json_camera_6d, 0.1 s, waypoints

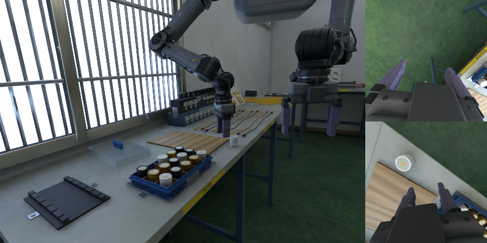R 169 45 828, 6 97 23, 16 22 -96, 54. L 322 22 516, 6 97 24, -96 -1 27, 94. Base. Camera 332, -6 -97 -24
{"right": {"position": [0.169, 0.045, 0.828], "rotation": [0.985, -0.096, 0.144, 0.163, 0.222, -0.961], "gripper": 0.054}, "left": {"position": [0.322, 0.022, 0.516], "rotation": [-0.267, 0.243, -0.932, -0.962, -0.008, 0.274], "gripper": 0.094}, "base": [0.000, 0.000, 0.000]}

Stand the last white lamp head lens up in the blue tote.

{"right": {"position": [0.226, 0.028, 0.881], "rotation": [0.986, -0.095, 0.136, 0.154, 0.220, -0.963], "gripper": 0.054}, "left": {"position": [0.322, 0.023, 0.516], "rotation": [-0.268, 0.242, -0.933, -0.962, -0.008, 0.274], "gripper": 0.094}, "base": [0.000, 0.000, 0.000]}
